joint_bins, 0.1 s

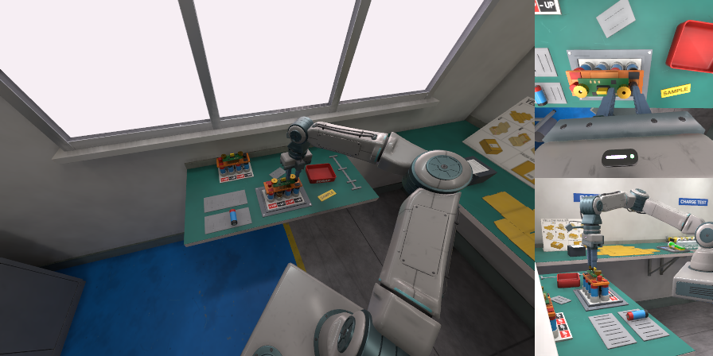R joints 4 66 82 94 -66 81 -145, 463 363 129, -1 2 -100, 78 -62 -1, 31. Torso joints 487. Base. Head 32 50. Camera -11 191 695, 55 34 -76, 53 -85 0

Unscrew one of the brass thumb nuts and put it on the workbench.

128 127 127 129 128 127 133 91 128 128 128 128 128 128
